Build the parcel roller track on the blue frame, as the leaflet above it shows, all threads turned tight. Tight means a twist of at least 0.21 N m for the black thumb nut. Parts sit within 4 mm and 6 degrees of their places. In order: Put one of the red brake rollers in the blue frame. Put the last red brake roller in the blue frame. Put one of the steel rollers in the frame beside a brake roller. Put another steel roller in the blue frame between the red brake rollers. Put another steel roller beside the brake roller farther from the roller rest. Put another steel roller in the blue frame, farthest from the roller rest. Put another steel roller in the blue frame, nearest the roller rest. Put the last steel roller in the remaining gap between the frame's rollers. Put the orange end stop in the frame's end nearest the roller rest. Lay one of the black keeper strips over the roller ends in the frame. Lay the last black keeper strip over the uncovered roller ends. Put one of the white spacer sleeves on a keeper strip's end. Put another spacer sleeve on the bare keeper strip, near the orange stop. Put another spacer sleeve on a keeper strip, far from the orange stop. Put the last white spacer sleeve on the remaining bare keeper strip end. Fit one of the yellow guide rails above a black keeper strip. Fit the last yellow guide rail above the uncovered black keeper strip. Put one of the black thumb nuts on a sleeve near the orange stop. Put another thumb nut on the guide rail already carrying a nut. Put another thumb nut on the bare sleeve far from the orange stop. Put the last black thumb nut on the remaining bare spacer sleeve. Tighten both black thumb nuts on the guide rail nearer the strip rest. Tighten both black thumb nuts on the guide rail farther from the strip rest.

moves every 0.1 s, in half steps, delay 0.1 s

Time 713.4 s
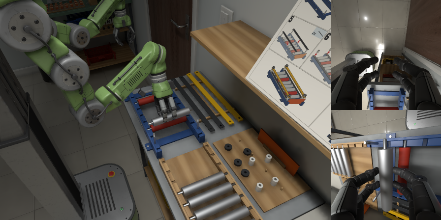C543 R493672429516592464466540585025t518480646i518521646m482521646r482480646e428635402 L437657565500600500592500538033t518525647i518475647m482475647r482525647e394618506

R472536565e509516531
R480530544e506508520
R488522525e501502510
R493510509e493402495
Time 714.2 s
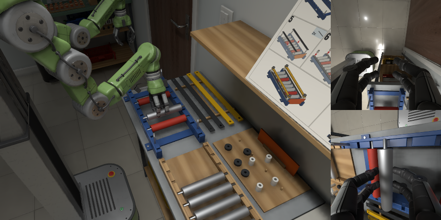C543 R487680443514592463466539585025t518480646i518521646m482521646r482480646e429634407 L437657565500600500592500538033t518525647i518475647m482475647r482525647e394618506

Re493388493
Re493388493
Re493388493
Re493388493
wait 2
R500504498502500498500
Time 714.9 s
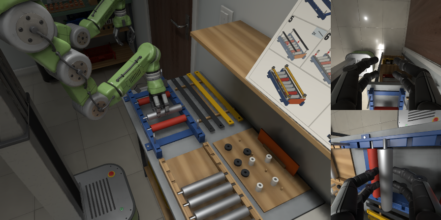C543 R487680443514592464466539585025t518480646i518521646m482521646r482480646e429635407 L437657565500600500592500538033t518525647i518475647m482475647r482525647e394618506

R500508496
R500518496
R500524498
R498522496
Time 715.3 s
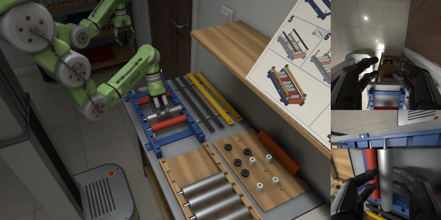C543 R487684443515592464466539586025t518480646i518521646m482521646r482480646e428635406 L437657565500600500592500538033t518525647i518475647m482475647r482525647e394618506

R498516496
hold
R498500498
hold
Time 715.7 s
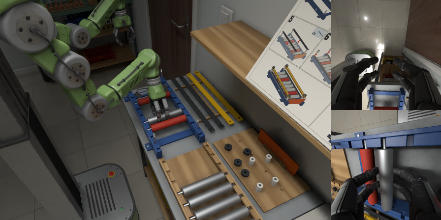C543 R487687442515592464466539586025t518480646i518521646m482521646r482480646e428635406 L437657565500600500592500538033t518525647i518475647m482475647r482525647e394618506

hold
Rt500512495i500482493m500481493r500518493
Rt500501500i500499500m500499500r500501500
Rt500499500i500501500m500501500r500499500
Rt500499500i500501500m500501500r500499500
Rt500499500i500502500m500502500r500499500
Rt500498500i500502500m500502500r500499500
Ri500502500m500502500r500499500
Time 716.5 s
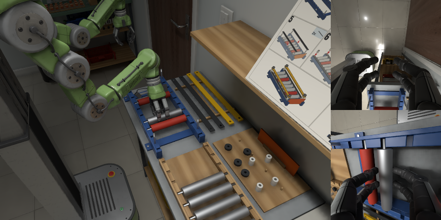C543 R487687443515592464466539586031t518477646i518524646m482524647r482477647e428635406 L437657565500600500592500538033t518525647i518475647m482475647r482525647e394618506

hold
R498492500r500499500
R496482504t500499500i500501500m500501500r500498500
R498470504
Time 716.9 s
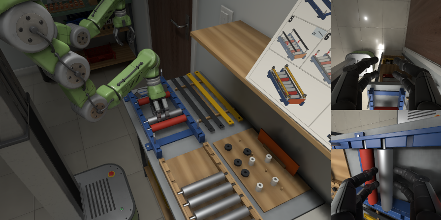C543 R487686443515592464466539586034t518475646i518525646m482525647r482476647e428635406 L437657565500600500592500538033t518525647i518475647m482475647r482525647e394618506

R500458498
R508456475
R521464442
R532478415
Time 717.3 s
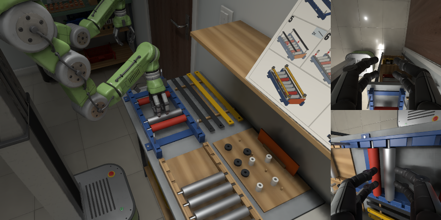C543 R488677440515592465466539586035t518474646i518526646m482526647r482474647e428635404 L437657565500600500592500538033t518525647i518475647m482475647r482525647e394618506

R539492400
R541500398
R539502398
R539502398
